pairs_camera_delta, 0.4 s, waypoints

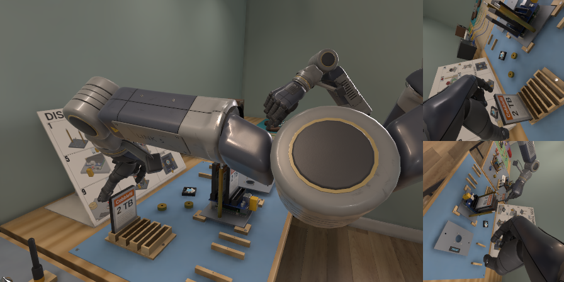R 193 -51 764, -37 75 55, -68 18 -71, 16, tips 16 25 124, 15 69 125, 6 43 74, -10 40 66, -22 39 59. L -191 99 530, -44 79 43, -43 24 -87, 56, tips 15 2 124, 15 -95 125, 6 -44 74, -10 -40 66, -21 -39 59. Base. Camera 362, 2 -96 -27

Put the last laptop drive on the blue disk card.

R: position x=+0 y=+0 z=+0 grip=-1 thumb thumb_x=+1 thumb_y=+0 thumb_z=+0 index index_x=+0 index_y=+0 index_z=+0 middle middle_x=+0 middle_y=+0 middle_z=+0 ring ring_x=+0 ring_y=+0 ring_z=+0 little little_x=+0 little_y=+0 little_z=+0 | L: position x=-1 y=+16 z=+4 rotation rx=+0.0 ry=-0.1 rz=+0.0 grip=+1 thumb thumb_x=+0 thumb_y=+1 thumb_z=+0 index index_x=+0 index_y=+0 index_z=+0 middle middle_x=+0 middle_y=+0 middle_z=+0 ring ring_x=+0 ring_y=+0 ring_z=+0 little little_x=+0 little_y=+0 little_z=+0 | base forward=+0 left=+0 turn_left=+0.0
